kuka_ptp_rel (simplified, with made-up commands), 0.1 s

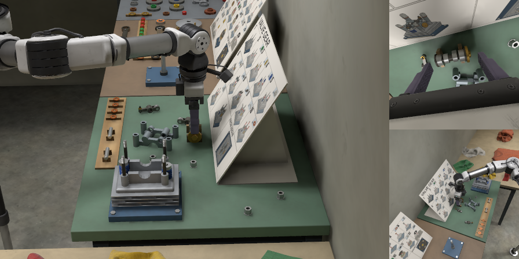R joints 57 107 -97 96 -74 81 36, 764 -85 57, 0 0 -100, 1 -100 0, 90. Torso joints 584. Base. Camera 749 -1532 890, 1 86 -51, 100 -2 -1

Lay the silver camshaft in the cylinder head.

PTP_REL {A1 -0.14, A2 -0.44, A3 -0.55, A4 0.14, A5 -0.50, A6 -0.53, A7 0.19}
